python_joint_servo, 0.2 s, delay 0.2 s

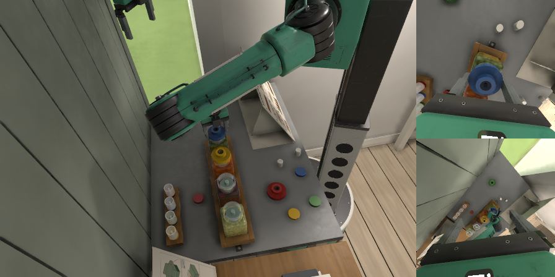R joints 120 -13 -110 57 129 -86 75, 594 187 613, 0 0 -100, -20 -98 0, 110. L joints 75 42 -124 118 56 -59 -146, 391 194 150, 0 0 -100, -82 -57 1, 73. Torso joints 890. Base. Camera 63 951 1062, 29 -59 -75, -95 -30 -13
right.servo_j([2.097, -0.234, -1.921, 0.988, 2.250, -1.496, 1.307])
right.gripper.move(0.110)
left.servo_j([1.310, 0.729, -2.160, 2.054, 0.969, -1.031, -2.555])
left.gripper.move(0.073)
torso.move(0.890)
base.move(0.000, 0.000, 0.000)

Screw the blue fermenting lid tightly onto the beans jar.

right.servo_j([2.097, -0.233, -1.921, 0.989, 2.250, -1.496, 1.307])
left.servo_j([1.311, 0.730, -2.160, 2.054, 0.972, -1.029, -2.561])
left.gripper.move(0.088)
base.move(0.000, 0.000, -0.001)
